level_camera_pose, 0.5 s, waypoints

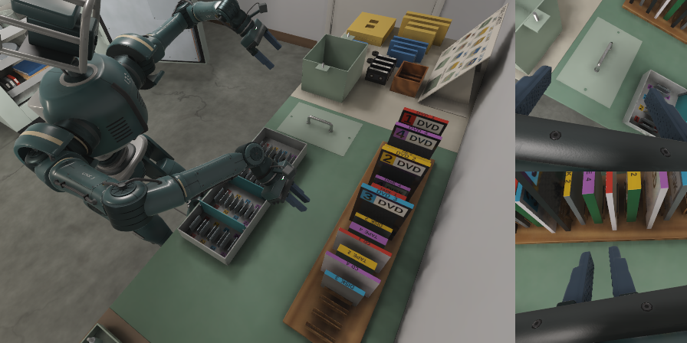R 75 725 436, 66 71 -27, -38 0 -92, 20. L 15 598 965, 68 71 -18, -25 0 -97, 110. Base. Camera 892, -6 79 61, 100 7 0
R519681359566571473462500408020 L504650491568571482475500403110 B500500500

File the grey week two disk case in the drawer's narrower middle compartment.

L504650491568571482474500403110 B538564463
